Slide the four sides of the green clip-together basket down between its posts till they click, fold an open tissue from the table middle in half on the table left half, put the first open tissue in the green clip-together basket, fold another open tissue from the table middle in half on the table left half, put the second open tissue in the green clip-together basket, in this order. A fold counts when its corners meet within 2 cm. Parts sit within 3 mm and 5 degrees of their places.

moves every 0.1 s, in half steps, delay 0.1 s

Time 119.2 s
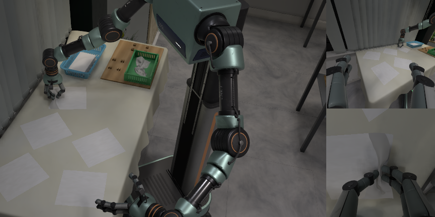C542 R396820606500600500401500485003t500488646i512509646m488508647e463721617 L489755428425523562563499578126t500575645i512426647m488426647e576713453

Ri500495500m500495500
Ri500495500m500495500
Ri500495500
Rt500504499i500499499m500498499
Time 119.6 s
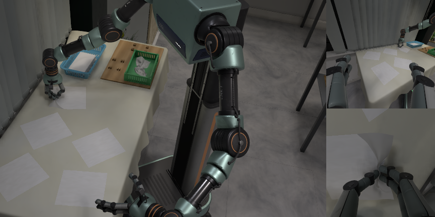C542 R396820606500600500401500485000t500489646i512504647m488503647e463721617 L489755428425523562563499578126t500575645i512426647m488426647e576713453

Rt500505499
Ri500500499m500499499
hold
hold
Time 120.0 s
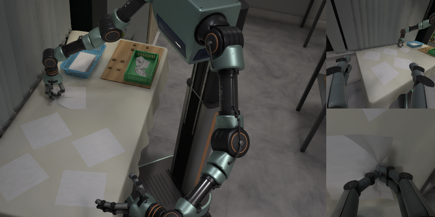C542 R396820606500600500401501485000t500490646i512503646m488502647e463721617 L489755428425523562563499578126t500575645i512426647m488426647e576713453

hold
R500496502
R504490501
R511478504498498502500
R517466505499498504500
R524464508499500515500
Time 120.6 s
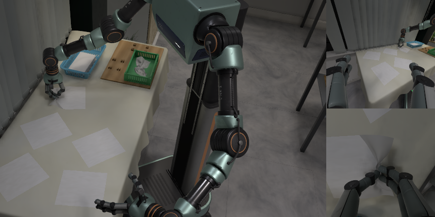C542 R397818606500600500401500485000t500490646i512503646m488502647e467723620 L488755428425523562563499578126t500575645i512426647m488426647e576713453

R530466507496500523500
R536470507494500532500
R540474509493500536500
R547480509493500538500
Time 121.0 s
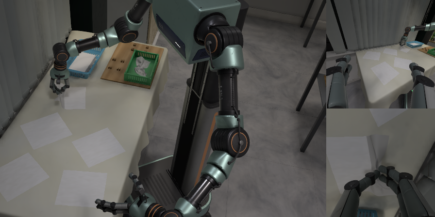C542 R401811607488599498402488485000t500491646i512503646m488502647e484729633 L489755428425523562563499578126t500575645i512426647m488426647e576713453

R551486509493500540500
R552494508493500540500
R553500510493500540500
R553510510493500538500
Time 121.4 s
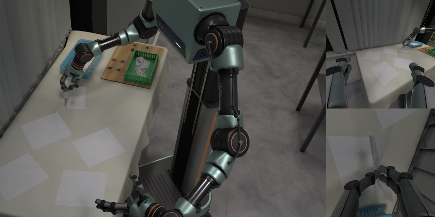C542 R412807609457590494411457486000t500491646i512503646m488503647e505730645 L489755428425523562563499578126t500575645i512426647m488426647e576713453

R553516510495500536500
R546522507496500531500
R538522507495500525500
R527520505496500519500
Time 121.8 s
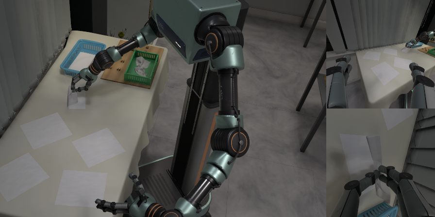C542 R421810610436576490425435488000t500491646i512503646m488503647e522728647 L489755428425523562563499578126t500575645i512426647m488426647e576713453

R517512503498498511500
hold
R503502504500500502500
R500500502
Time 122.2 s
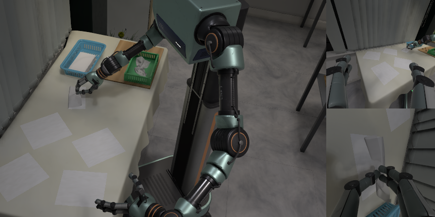C542 R425813611429570488431428489000t500491646i512503646m488503647e527728646 L489755428425523562563499578126t500575645i512426647m488426647e576713453

hold
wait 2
Ri500499500m500498499
Rt500500499i500503500m500503499
Rt500496499i500508500m500509499
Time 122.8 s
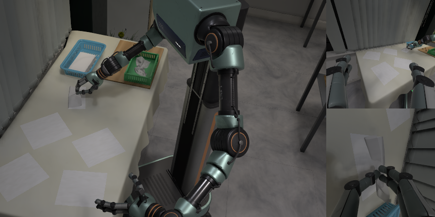C542 R425813611429570489431428489000t500491646i512503646m488503647e527728646 L489755428425523562563499578126t500575645i512426647m488426647e576713453

Rt500494500i500510500m500511500
hold
hold
Rt500499500
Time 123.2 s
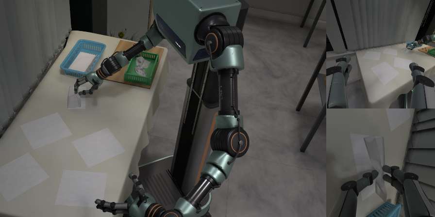C542 R425813611429570489431428489009t500486646i512512646m488512646e527728646 L489755428425523562563499578126t500575645i512426647m488426647e576713453

hold
hold
R502498502
hold
R505500503
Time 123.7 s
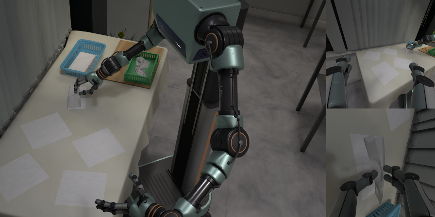C542 R425813611429570489431428489012t500485646i512514646m488514647e527728646 L489755428425523562563499578126t500575645i512426647m488426647e576713453

R507498503t500496500i500504500m500504500
R511492504500500498500
R513484504501500494500
R513476506502500487500i500502500
